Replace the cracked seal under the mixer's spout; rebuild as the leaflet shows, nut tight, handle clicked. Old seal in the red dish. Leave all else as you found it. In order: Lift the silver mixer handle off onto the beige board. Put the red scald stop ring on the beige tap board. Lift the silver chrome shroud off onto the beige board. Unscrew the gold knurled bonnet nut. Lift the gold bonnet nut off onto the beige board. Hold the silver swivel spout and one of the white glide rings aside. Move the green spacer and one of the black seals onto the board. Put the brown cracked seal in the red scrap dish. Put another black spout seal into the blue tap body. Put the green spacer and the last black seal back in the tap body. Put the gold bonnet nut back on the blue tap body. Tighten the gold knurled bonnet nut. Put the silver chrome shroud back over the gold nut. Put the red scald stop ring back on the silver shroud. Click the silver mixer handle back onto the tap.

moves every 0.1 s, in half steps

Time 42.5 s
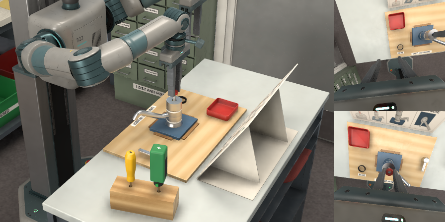C533 R510750659500600500450500413027e446695605 L527728721500600500450500413063e545685799

R426480434e422502451
R410502419e403516438
R404528414e395530435
R404548414
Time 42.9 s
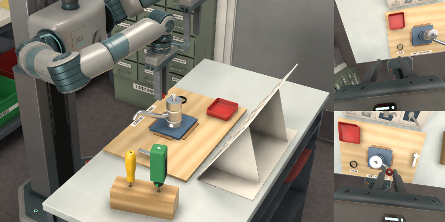C533 R498749647501600500450500413027e431696596 L527728720500600500450500413063e545686799

R406564417
R410572419
R413578422
R417584426e394562459
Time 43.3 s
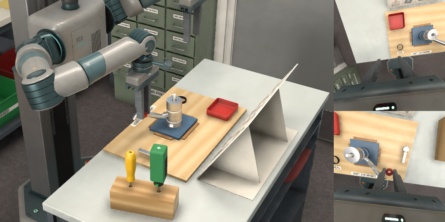C533 R483760634500600500450500413027e414706587 L527728720500600500450500413063e545686799

R432594442e413560469
R451600458e437556478
R473588478
R487566490
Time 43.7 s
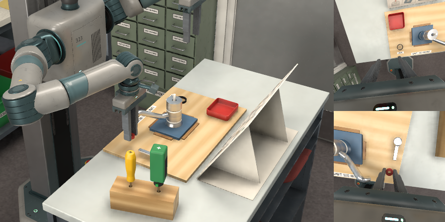C533 R475773626500600500450500413027e402715582 L527728720500600500450500413063e545686799

R494538500
hold
hold
R498500501
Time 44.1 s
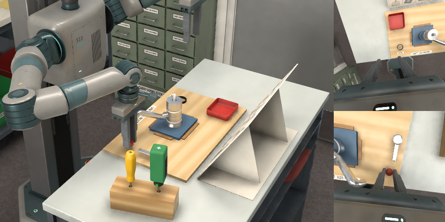C533 R474780625500600500450500413027e401717582 L527728720500600500450500413063e545686799

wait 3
R500498503
R501498504
hold
hold
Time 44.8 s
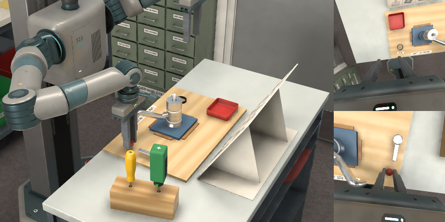C533 R474780625500600500450500413027e401717582 L527728720500600500450501413063e545686799

hold
hold
R498506501
R498516501
R498524501
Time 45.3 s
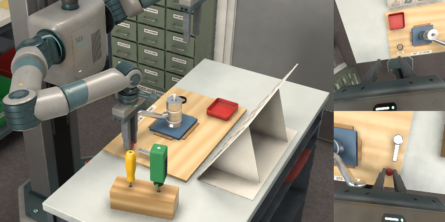C533 R474782625500600500450500413027e401718582 L527728720500600500450500413063e545686799

R498526501500500500515
R498518501500500500514
hold
R500502503
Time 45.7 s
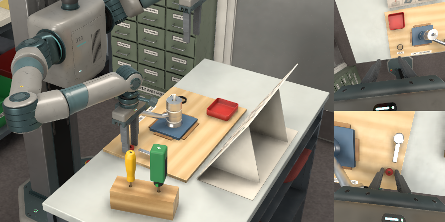C533 R474785625500600500450500413041e401720582 L527728720500600500450500413063e545686799

R500498503
R500486503
R498470501
R498440501
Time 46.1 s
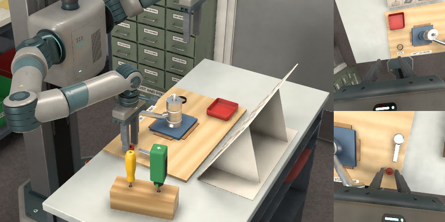C533 R474783625500600500450500413041e401719582 L527728720500600500450501413063e545686799

R500412503e502456506
R505388509
R514378517
R534384534
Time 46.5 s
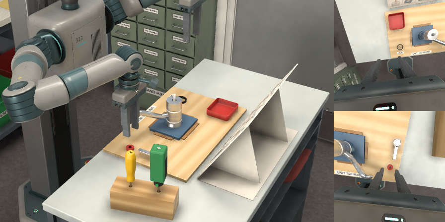C533 R475768626500600500450500413041e403711583 L527728720500600500450501413063e545686799

R554398554500500500500
R572416570e600442538
R583430582e610442546
R586440587e613446553
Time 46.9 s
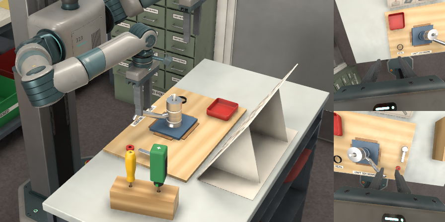C533 R487753637500600500450500413041e416702588 L527728720500600500450501413063e545685799

R589446590500500500517e613452559
R593458591e612460565
R593468591502500499528
R588482585
